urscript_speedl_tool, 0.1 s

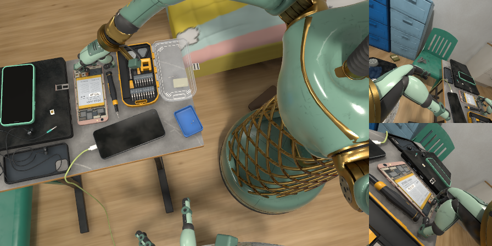R -221 846 407, -5 100 -1, -98 -5 -19, 21, tips 13 16 91, 14 63 91, 5 37 63. L -35 641 27, -38 45 81, 78 -32 54, 81, tips 13 10 103, 18 -89 104, 3 -89 105. Camera 853, 0 95 30, 100 0 0

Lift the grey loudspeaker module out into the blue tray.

speedl(in_tool([0.000, 0.004, 0.009, 0.00, 0.00, 0.00]), a=5) # right
rq_move(190) # right
set_thumb([0.000, 0.000, 0.000]) # right
set_index([0.000, 0.000, 0.000]) # right
set_middle([0.000, 0.000, 0.000]) # right
speedl(in_tool([0.000, 0.000, 0.000, 0.00, 0.00, 0.00]), a=5) # left
rq_move(0) # left
set_thumb([0.000, 0.000, 0.000]) # left
set_index([0.000, 0.000, 0.000]) # left
set_middle([0.000, 0.000, 0.000]) # left
